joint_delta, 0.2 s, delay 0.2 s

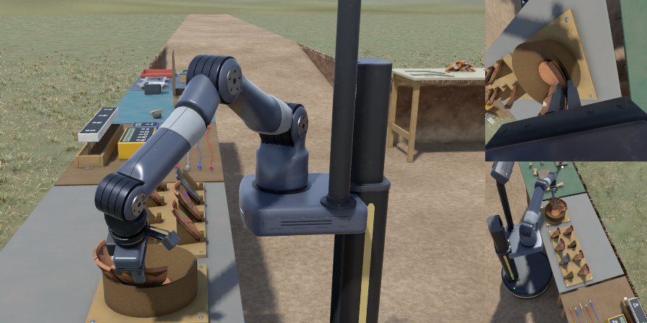R joints -55 69 45 -12 90 -117, 405 415 107, -5 -45 -89, 8 89 -45, 9. Torso joints 571. Base. Camera 278 1383 623, -8 -96 -29, -100 8 0

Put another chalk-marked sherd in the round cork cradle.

R503507499503493497521 B500500500
